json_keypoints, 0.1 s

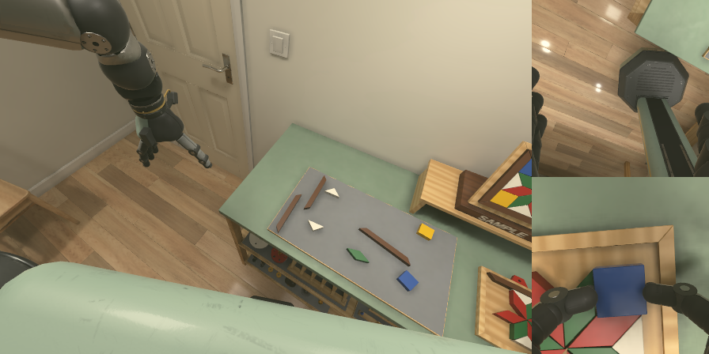R 198 -716 29, -14 -32 -94, -92 38 0, 34, tips 0 -27 129, 23 90 139, 0 25 131, -23 90 139. L 426 286 321, 0 0 -100, 0 -100 0, 126, tips 0 76 145, 23 -74 147, 0 -74 147, -23 -74 147. Base. Camera 125 11 731, 57 10 -82, 17 -99 0
{"right": {"points": [213.8, -677.4, 141.6, 222.7, -726.7, 29.2, 172.5, -706.0, 29.3], "thumb": [0.0, -27.1, 129.4], "index": [23.0, 90.0, 138.8], "middle": [0.0, 24.9, 130.9], "ring": [-23.0, 89.8, 138.8]}, "left": {"points": [426.7, 286.1, 441.2, 426.5, 213.2, 321.2, 426.5, 359.3, 321.3], "thumb": [0.0, 75.7, 144.9], "index": [23.0, -74.1, 146.5], "middle": [0.0, -74.1, 146.5], "ring": [-23.0, -74.1, 146.5]}, "base": [0.0, 0.0, 0.000]}

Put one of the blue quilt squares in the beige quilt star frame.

{"right": {"points": [215.2, -676.5, 139.1, 217.4, -723.1, 26.8, 180.6, -707.9, 26.8], "thumb": [0.0, -24.9, 128.6], "index": [23.0, 89.9, 138.8], "middle": [0.0, 20.5, 129.2], "ring": [-23.0, 89.0, 139.1]}, "left": {"points": [426.5, 286.4, 441.3, 426.4, 213.3, 321.3, 426.3, 359.4, 321.3]}}
